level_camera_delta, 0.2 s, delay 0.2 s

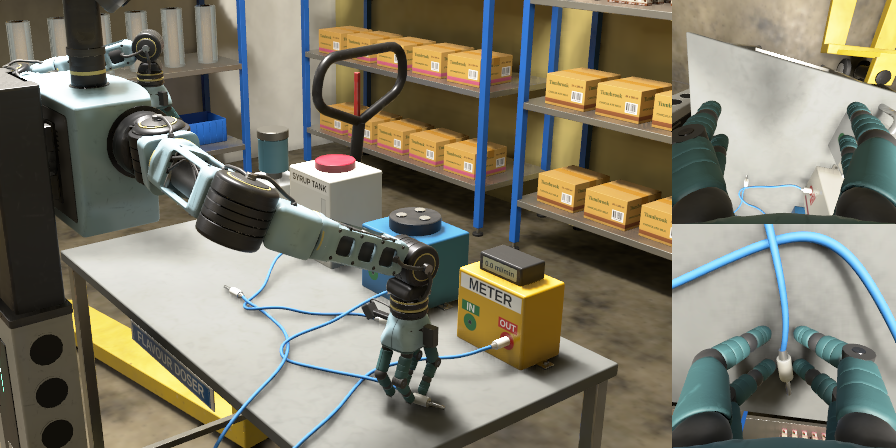R 109 747 1272, 0 100 0, 67 0 74, 19, tips 19 -19 130, 19 17 130, -19 17 130, -19 -17 130. L -422 540 2033, 0 100 0, 64 0 77, 112, tips 19 66 131, 19 -66 131, -19 -66 131, -19 66 131. Base. Camera 1568, 0 34 94, 100 1 0

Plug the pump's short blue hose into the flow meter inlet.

R500507500500500500507t500498501i500505501m500505501r500496501 L500500500500500500500 B500500500
